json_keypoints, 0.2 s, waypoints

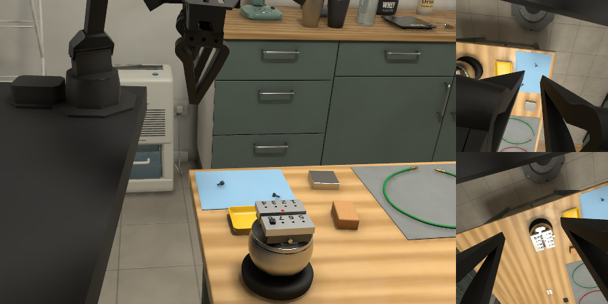R 312 -170 289, -5 0 -100, -3 100 0, 66. L 308 71 262, -3 -3 -100, 6 100 -3, 20. Camera 309 -712 473, 7 89 -44, 100 -5 5
{"right": {"points": [318.2, -170.0, 409.0, 313.4, -212.6, 288.9, 310.6, -126.7, 289.3]}, "left": {"points": [311.5, 74.7, 381.4, 309.3, 91.1, 260.9, 307.1, 51.3, 262.2]}}

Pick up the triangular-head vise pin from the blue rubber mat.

{"left": {"points": [352.4, 71.6, 345.0, 352.8, 87.1, 224.4, 346.8, 47.7, 225.9]}}
